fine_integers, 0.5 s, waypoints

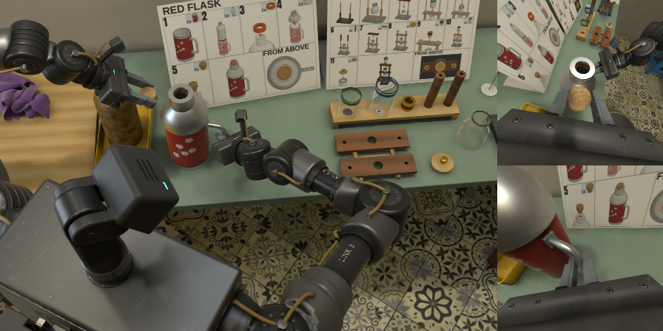R 573 106 105, 45 68 -57, 83 -55 0, 12. L 497 249 279, 46 -57 -68, -78 -63 -1, 39. Base. Camera -149 -326 1320, 47 23 -85, 44 -90 0
57266,10565,10546,-21655,-11574,-11226,1157,49694,24881,27923,23512,-11286,10219,3889,0,0,0

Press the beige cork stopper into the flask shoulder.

57251,10552,10563,-21591,-11573,-11278,0,54471,19270,31737,23790,-10924,10296,2907,1,-2,-2
